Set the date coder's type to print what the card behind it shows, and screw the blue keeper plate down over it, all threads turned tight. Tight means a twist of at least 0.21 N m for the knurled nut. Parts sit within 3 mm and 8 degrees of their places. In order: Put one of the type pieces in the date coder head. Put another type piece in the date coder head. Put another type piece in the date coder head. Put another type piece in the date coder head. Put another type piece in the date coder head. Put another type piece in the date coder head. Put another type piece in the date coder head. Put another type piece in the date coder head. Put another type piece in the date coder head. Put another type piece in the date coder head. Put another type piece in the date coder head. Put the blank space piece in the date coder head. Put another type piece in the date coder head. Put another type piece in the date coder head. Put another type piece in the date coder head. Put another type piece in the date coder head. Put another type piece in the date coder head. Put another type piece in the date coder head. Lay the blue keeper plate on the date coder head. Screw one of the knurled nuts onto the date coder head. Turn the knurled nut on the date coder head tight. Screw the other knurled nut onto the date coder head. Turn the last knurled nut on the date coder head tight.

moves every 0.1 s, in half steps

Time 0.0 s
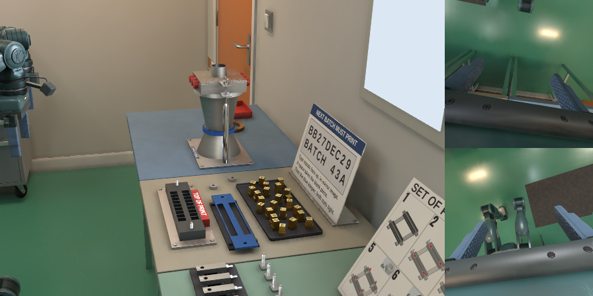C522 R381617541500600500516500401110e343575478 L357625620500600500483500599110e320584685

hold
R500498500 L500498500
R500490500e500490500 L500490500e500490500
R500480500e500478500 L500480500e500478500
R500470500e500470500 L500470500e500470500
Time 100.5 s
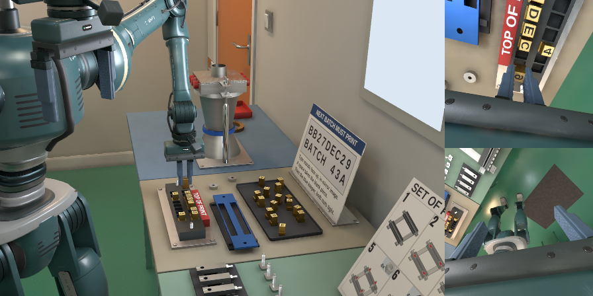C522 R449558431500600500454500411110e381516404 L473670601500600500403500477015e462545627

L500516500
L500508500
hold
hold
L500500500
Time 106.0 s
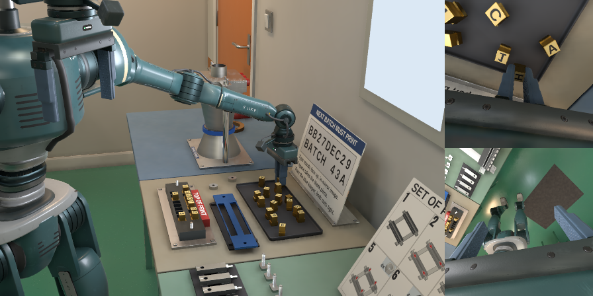C522 R449558431500600500454500411110e381516404 L545680623500600500461500592015e475601614

L500470500
L500456500
L497448499500498500500
L490452494500494500500
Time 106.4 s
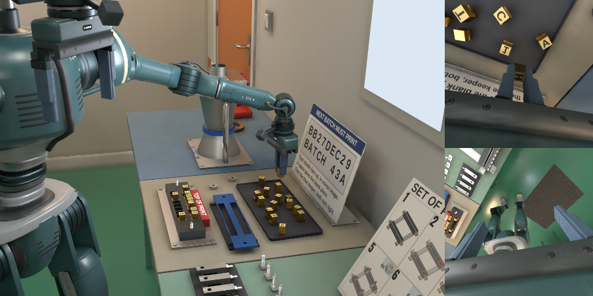C522 R449558431500600500454500411110e381516404 L545672623500600500460500592015e473596618

L470462485500484500500
L448474470500474500500
L424486452500460500500e472388547
L401496437498448501500
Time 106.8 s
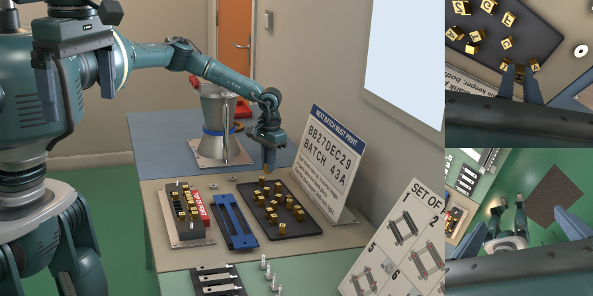C522 R449558431500600500454500411110e381516404 L531666615501600501439499579015e466580628

L385502433498440501500
L382504432498438501500
L383502434498438501500
L387500436498440501500
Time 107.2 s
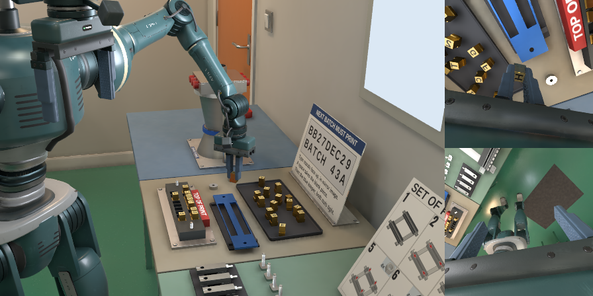C522 R449558431500600500454500411110e381516404 L508666602500600501412500548015e466554627

L389500437498440501500e496464493
L392500438498442501500e482494508
L397500437499444498500e479512515
L397500437499442498500
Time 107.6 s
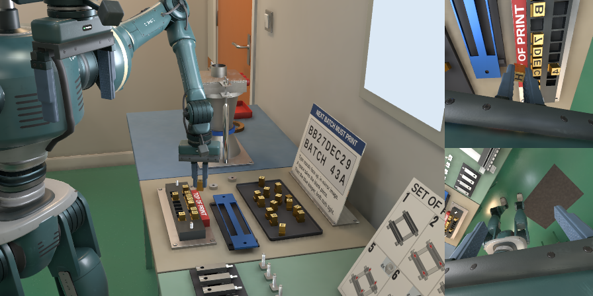C522 R449558431500600500454500411110e381516404 L481666587500600500400500502015e463551628

L412500447500450500500
L433502460500462500500
L464508477500478500500
L483520491
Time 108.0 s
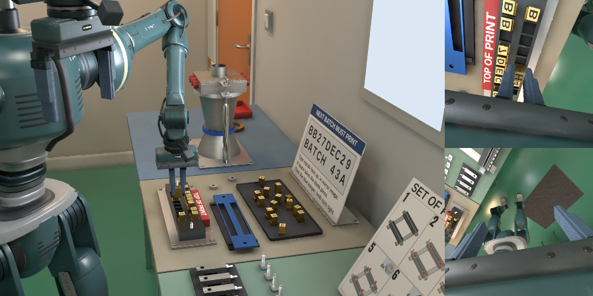C522 R449558431500600500454500411110e381516404 L469667579500600500402500478015e463556629

L495528499501496502500
L500528500
L500520500500500500500
hold
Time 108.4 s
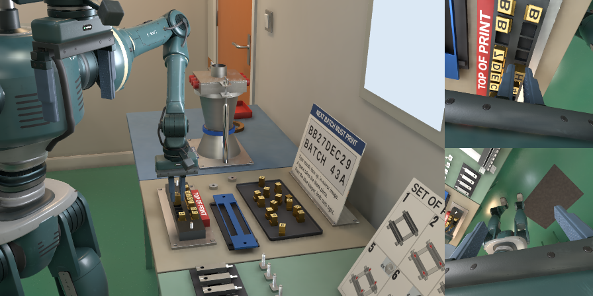C522 R449558431500600500454500411110e381516404 L469673579500600500403500477015e464562630

hold
hold
L502504499
L500508500
L500510500
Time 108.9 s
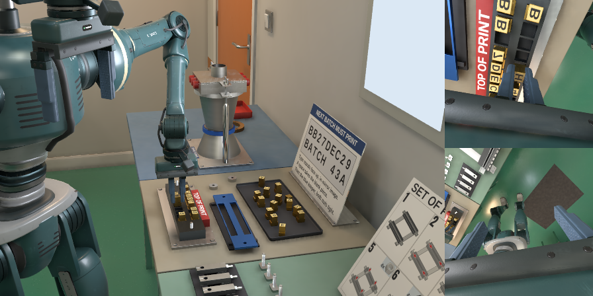C522 R449558431500600500454500411110e381516404 L469673579500600500403500477015e464563630

L500512500
L501512502
L501510502
L502508499500500500510
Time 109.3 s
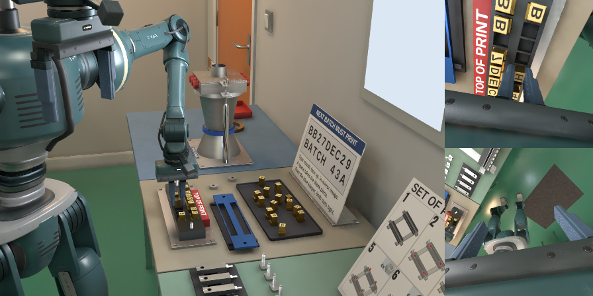C522 R449558431500600500454500411110e381516404 L469676579500600500403500477015e464566630

L502504499500500500508
hold
hold
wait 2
L500494500
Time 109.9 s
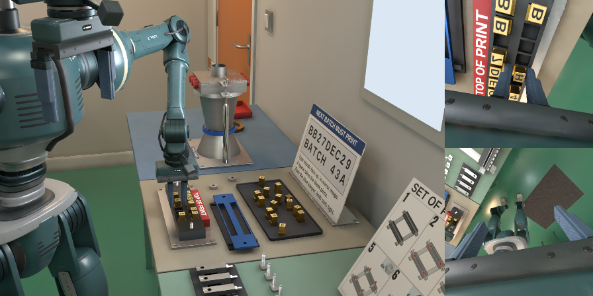C522 R449558431500600500454500411110e381516404 L469677579500600500403500477023e464566630

L500484500
L500476500
L502472499
L514480501500496500500
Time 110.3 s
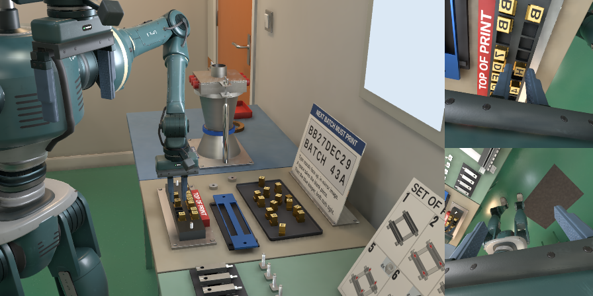C522 R449558431500600500454500411110e381516404 L469672579500600500403500477023e463561630

L532490503500492500500
L561496506500484500500
L589500511500478500500
L613504511500472500500
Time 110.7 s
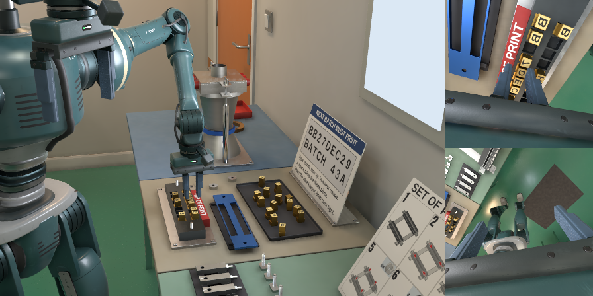C522 R449558431500600500454500411110e381516404 L482670580500600500406500466023e464562630

L630506512500468500500
L635508514500468500500
L633512513499468498500
L630514512499468498500
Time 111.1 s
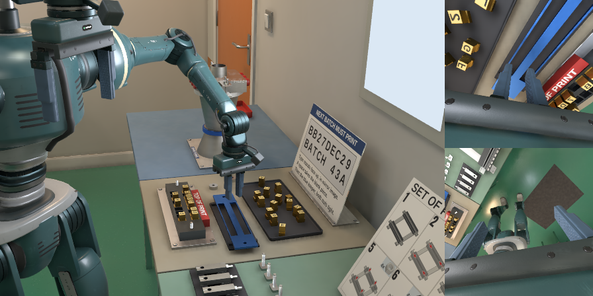C522 R449558431500600500454500411110e381516404 L512672583500600500417500444023e466577628

L623514512500470500500
L601514511502474499500
L577512509502480499500
L544508504502490499500
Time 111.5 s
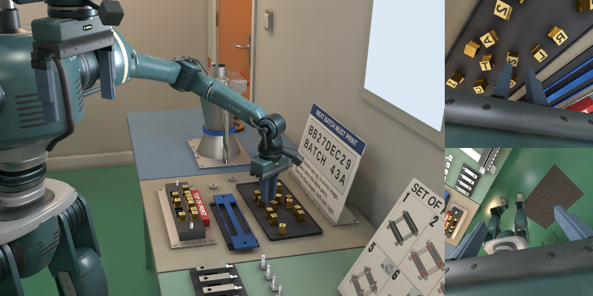C522 R449558431500600500454500411110e381516404 L532675585499600499429499430023e472594619

L520506502501496497500
L506504503
hold
L500500500
hold
